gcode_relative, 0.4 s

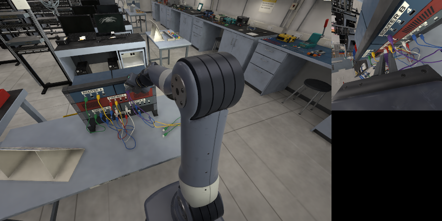R 608 116 351, 59 50 -64, -9 -74 -67, 12. Base. Head -20 45. Camera 17 125 753, 66 -24 -71, -34 -94 0

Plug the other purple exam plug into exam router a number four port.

G91 G1 X1.5 Y34.9 Z-5.1 A14.7 B-3.3 C-0.8 S0.3
